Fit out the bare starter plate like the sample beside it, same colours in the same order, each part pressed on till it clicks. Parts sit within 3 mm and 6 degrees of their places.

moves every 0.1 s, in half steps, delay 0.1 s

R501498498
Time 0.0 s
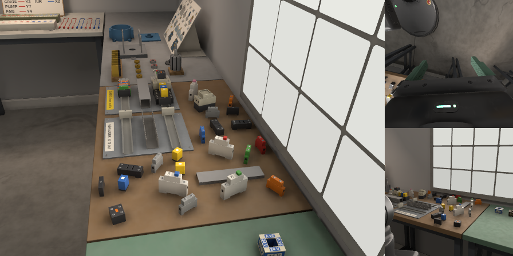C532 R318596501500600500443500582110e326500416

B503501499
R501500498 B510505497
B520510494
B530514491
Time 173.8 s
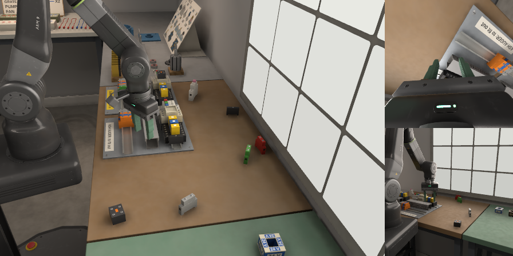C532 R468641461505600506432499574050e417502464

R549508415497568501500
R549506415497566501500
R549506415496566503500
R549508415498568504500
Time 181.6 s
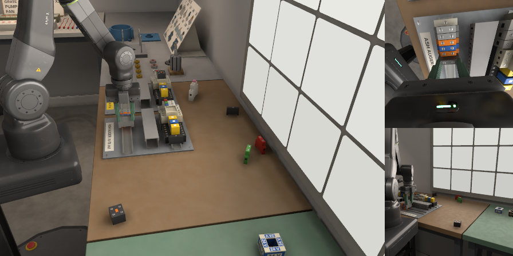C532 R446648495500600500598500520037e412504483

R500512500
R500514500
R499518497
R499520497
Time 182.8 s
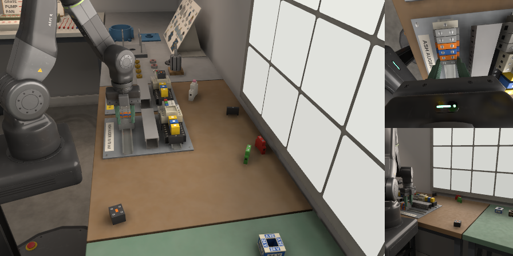C532 R446650496500600500598500520037e414506486

hold
R499494497500500500510
R499494497500500500508
hold
hold
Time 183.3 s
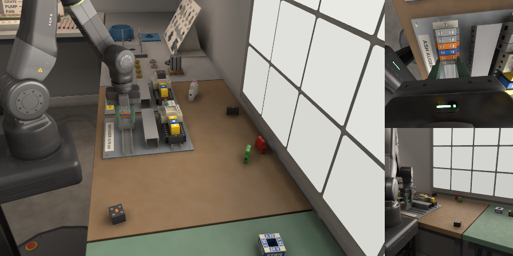C532 R446650496500600500598500520037e414506486

R499494497
R501480498
R509464496500498500500
R539458484500488500500
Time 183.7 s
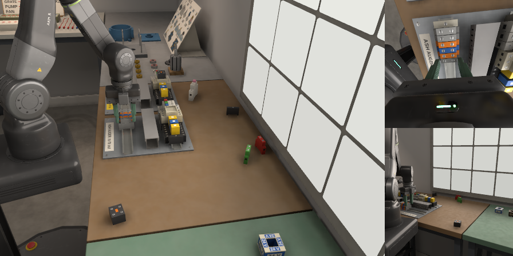C532 R447648495500600500598500520045e412504484

R571462473500480500500
R592474468500474500500
R598484464498472499505
R601492463498472499500
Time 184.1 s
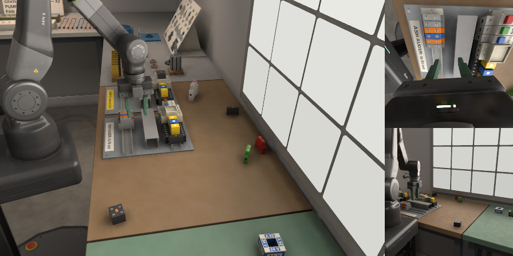C532 R460640490500600501594500533045e413503477

R601496463498470499500
R601500463498470499500
R599500462500470500500
R598502464500470500500
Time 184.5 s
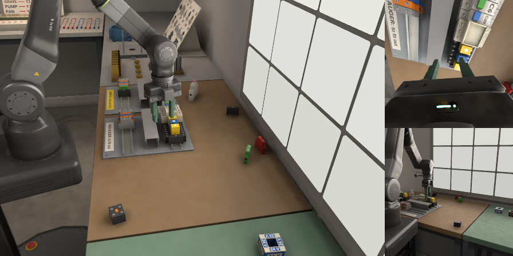C532 R483639482500600500584500553050e426507475

R600504465499472497500
R600504465499472497500
R599504462500470500500
R599506462500470500500
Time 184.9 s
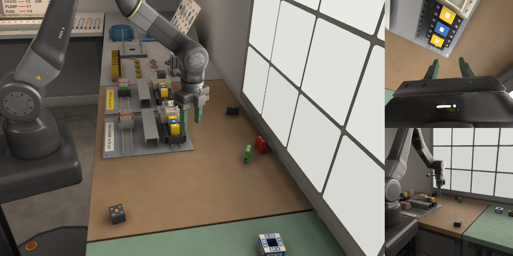C532 R506640474500600500570500571050e441515473

R598508464499470497500
R597510466499472497500
R597510466501472498500
R596512465501472498500
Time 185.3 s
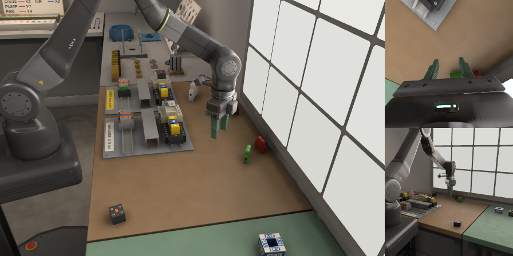C532 R529642466500600500552500585050e456525469

R588514466500474500500
R566514475498480499500
R544512484499486497500
R519506494
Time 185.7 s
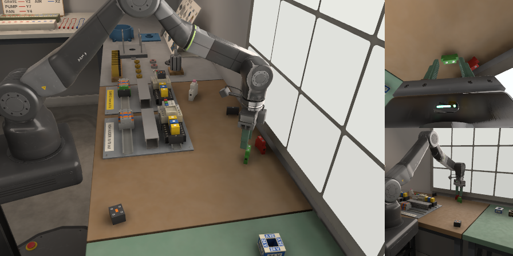C532 R548645459499600500535500594050e469539466

hold
hold
hold
R499498502
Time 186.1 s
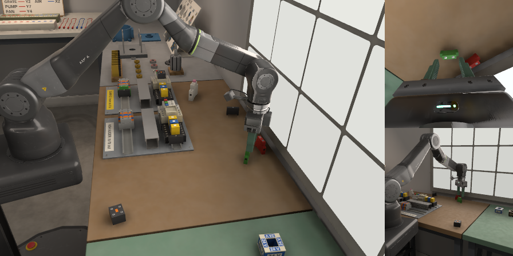C532 R551646458500600500532500595050e470541465

hold
R497508501
R496524503
R496532503
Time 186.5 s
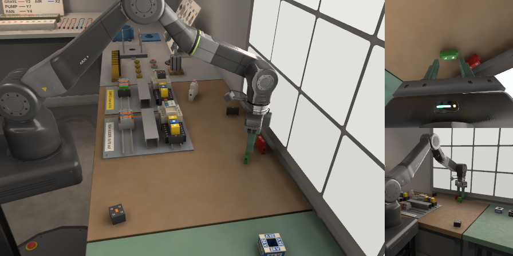C532 R551648458500600500532500595050e471541466

R497524501
R497514501
hold
hold
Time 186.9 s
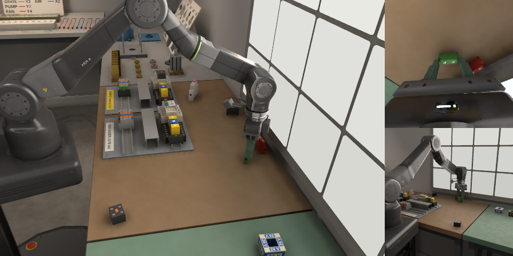C532 R551653458500600500532500595050e472544466

R497498501500500500460
R497498501500500500460
R498498499500500500460
R498496499500500500460
R497498501500500500490
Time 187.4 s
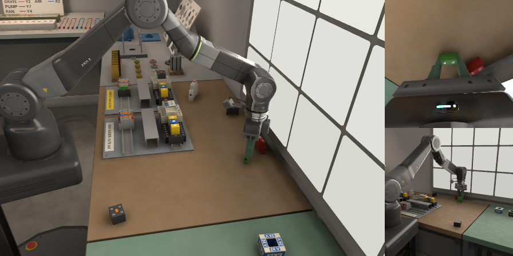C532 R551653458500600500532500595037e472544466

R499498502500500500490
R497498501500500500490
hold
hold
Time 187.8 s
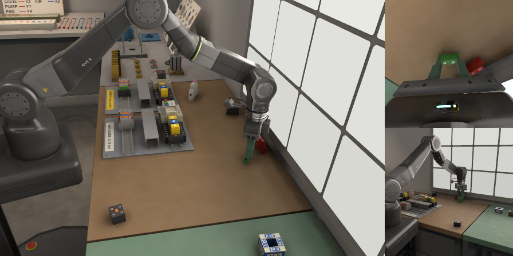C532 R551653458500600500532500595037e473544466

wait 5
R496496503
hold
hold
hold
R495480502
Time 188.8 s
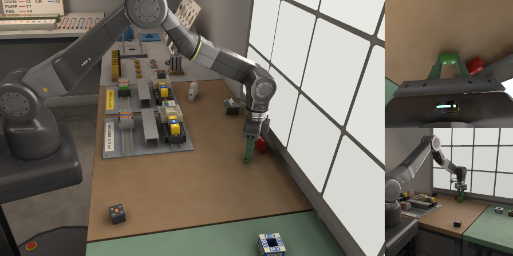C532 R550653458500600500532500595037e472544466

R487460503500502500500
R465446512500510500500
R439440519500518500500
R420442527500522500500
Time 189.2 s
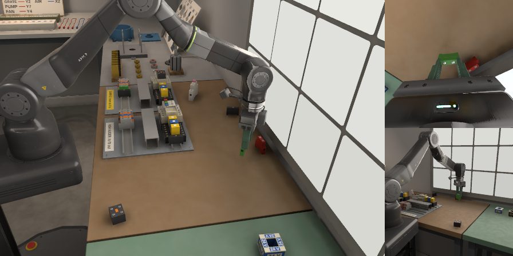C532 R545644460500600500537500593037e468538466

R410452529500524500500
R404464531500526500500
R402470532499528502500
R400474531499530502500
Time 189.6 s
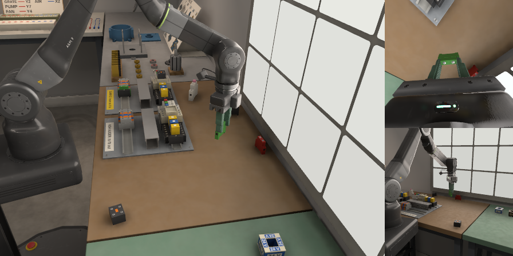C532 R525634466501600500555500584037e452522468

R400476531500528500500
R400480531502528501500
R400486531502528501500
R400490531500528500500
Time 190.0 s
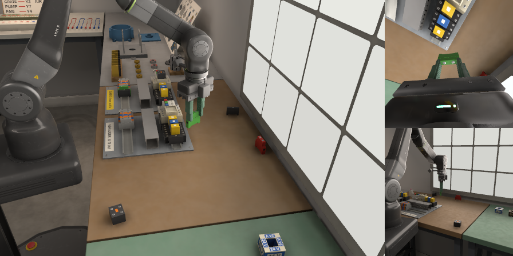C532 R503630473501600500572499570037e435511470

R399492532499530502500
R399496532501530503500
R400500531502528501500
R400506531500528500500
